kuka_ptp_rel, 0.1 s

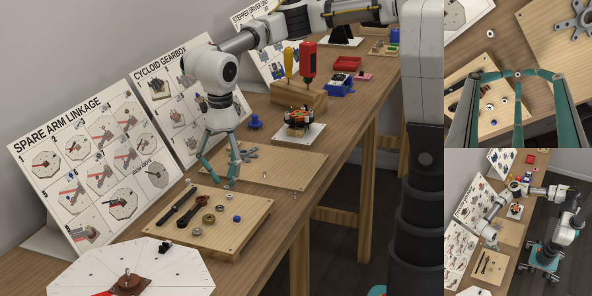R joints 82 0 -91 77 -100 87 46, 458 183 30, 0 0 -100, -85 -53 0, 28, tips 0 -20 199, 18 10 200, -18 10 200. Torso joints 339. Camera -207 1316 770, 46 -77 -44, -87 -48 -6

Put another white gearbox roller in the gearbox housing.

PTP_REL {A1 -0.31, A2 -0.06, A3 -0.21, A4 -0.21, A5 -0.25, A6 -0.30, A7 -0.09}
